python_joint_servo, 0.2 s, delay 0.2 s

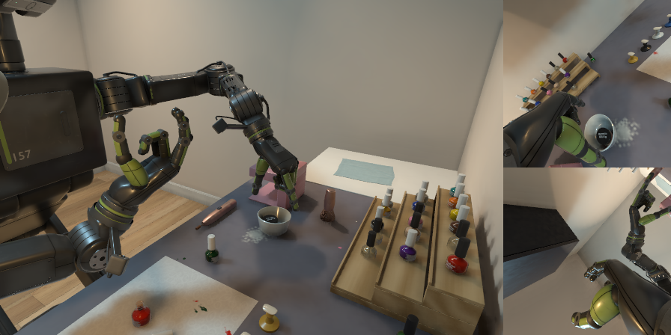R joints 68 31 -94 106 -104 -63 -13, 445 0 306, 1 0 100, 42 91 0, 70, tips 15 4 124, 24 89 125, 6 90 125, -10 40 66, -22 39 60. L joints 104 61 -106 108 70 -55 45, 531 257 88, 1 -1 -100, -98 18 -2, 70, tips 15 11 123, 15 -105 124, 6 -43 74, -10 -40 66, -22 -39 60. Torso joints 265. Camera 803 -304 417, -48 79 -38, 85 52 2
right.servo_j([1.188, 0.543, -1.635, 1.846, -1.809, -1.096, -0.232])
right.gripper.move(0.070)
right.move_thumb(0.015, 0.004, 0.124)
right.move_index(0.024, 0.089, 0.125)
right.move_middle(0.006, 0.090, 0.125)
right.move_ring(-0.010, 0.040, 0.066)
right.move_little(-0.022, 0.039, 0.060)
left.servo_j([1.819, 1.056, -1.855, 1.877, 1.217, -0.953, 0.785])
left.gripper.move(0.070)
left.move_thumb(0.015, 0.011, 0.123)
left.move_index(0.015, -0.105, 0.124)
left.move_middle(0.006, -0.043, 0.074)
left.move_ring(-0.010, -0.040, 0.066)
left.move_little(-0.022, -0.039, 0.060)
torso.move(0.265)

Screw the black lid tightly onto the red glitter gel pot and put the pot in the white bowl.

right.move_ring(-0.010, 0.040, 0.065)
right.move_little(-0.021, 0.039, 0.060)
left.servo_j([1.762, 1.051, -1.920, 1.874, 1.117, -0.871, 0.848])
left.move_index(0.015, -0.104, 0.124)
left.move_middle(0.006, -0.043, 0.073)
left.move_ring(-0.010, -0.040, 0.065)
